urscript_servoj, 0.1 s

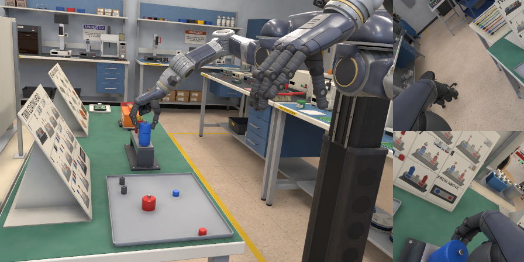R joints 73 95 -106 112 53 -54 68, 478 -318 1003, 0 1 -100, 97 -23 0, 34, tips 15 22 124, 24 71 125, 6 71 126, -10 42 56, -22 42 51. L joints 94 88 -46 112 94 -96 18, 361 380 1226, 0 0 -100, -100 0 0, 96, tips 15 12 123, 21 -106 124, 4 -106 125, -13 -107 122, -28 -104 102. Torso joints 645. Base. Camera 663 867 1314, -29 -92 -26, -96 28 8
servoj([1.2745, 1.6563, -1.8476, 1.9500, 0.9308, -0.9422, 1.1872]) # right
rq_move(164) # right
set_thumb([0.015, 0.022, 0.124]) # right
set_index([0.024, 0.071, 0.125]) # right
set_middle([0.006, 0.071, 0.126]) # right
set_ring([-0.010, 0.042, 0.056]) # right
set_little([-0.022, 0.042, 0.051]) # right
servoj([1.6458, 1.5426, -0.8020, 1.9617, 1.6406, -1.6788, 0.3144]) # left
rq_move(0) # left
set_thumb([0.015, 0.012, 0.123]) # left
set_index([0.021, -0.106, 0.124]) # left
set_middle([0.004, -0.106, 0.125]) # left
set_ring([-0.013, -0.107, 0.122]) # left
set_little([-0.028, -0.104, 0.102]) # left
set_torso([0.645])
set_base([0.000, 0.000, 0.0000])

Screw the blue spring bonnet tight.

servoj([1.1150, 1.6213, -1.8111, 1.9374, 0.8679, -1.3228, 1.6397]) # right
rq_move(203) # right
set_thumb([0.018, 0.045, 0.117]) # right
set_index([0.023, 0.059, 0.123]) # right
set_middle([0.006, 0.058, 0.121]) # right
set_ring([-0.011, 0.042, 0.057]) # right
set_little([-0.022, 0.042, 0.050]) # right
servoj([1.6431, 1.5481, -0.7984, 1.9557, 1.6443, -1.6814, 0.3145]) # left
set_torso([0.643])
set_base([0.000, 0.000, 0.0004])
